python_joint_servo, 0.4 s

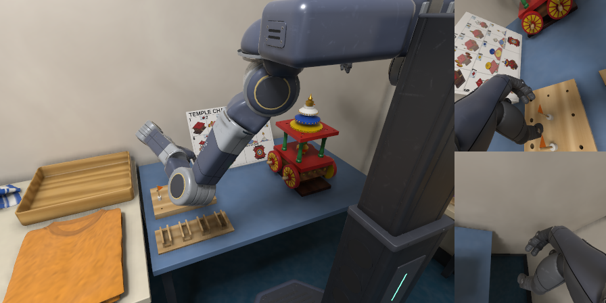R joints 73 94 -70 94 67 -85 48, 513 -420 403, -1 0 -100, 87 -50 -1, 42, tips 15 18 124, 23 76 125, 6 75 125, -10 40 66, -21 39 60. L joints 66 37 -56 70 67 -89 -85, 454 333 77, 0 0 -100, -35 94 0, 45, tips 15 -17 124, 24 -77 125, 6 -77 125, -10 -40 66, -22 -39 59. Torso joints 658. Base. Camera -343 458 625, 82 -30 -49, -35 -94 -2
right.servo_j([1.272, 1.646, -1.230, 1.632, 1.175, -1.489, 0.845])
right.gripper.move(0.042)
right.move_thumb(0.015, 0.018, 0.124)
right.move_index(0.023, 0.076, 0.125)
right.move_middle(0.006, 0.075, 0.125)
right.move_ring(-0.010, 0.040, 0.066)
right.move_little(-0.021, 0.039, 0.060)
left.servo_j([1.155, 0.653, -0.970, 1.217, 1.169, -1.553, -1.475])
left.gripper.move(0.045)
left.move_thumb(0.015, -0.017, 0.124)
left.move_index(0.024, -0.077, 0.125)
left.move_middle(0.006, -0.077, 0.125)
left.move_ring(-0.010, -0.040, 0.066)
left.move_little(-0.022, -0.039, 0.059)
torso.move(0.658)
base.move(0.000, 0.000, 0.000)

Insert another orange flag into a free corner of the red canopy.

right.move_thumb(0.015, 0.019, 0.124)
right.move_ring(-0.010, 0.040, 0.065)
left.servo_j([1.115, 0.617, -0.970, 1.066, 1.151, -1.456, -1.605])
left.move_thumb(0.015, -0.016, 0.124)
left.move_middle(0.006, -0.076, 0.125)
left.move_ring(-0.010, -0.041, 0.066)
left.move_little(-0.021, -0.039, 0.059)
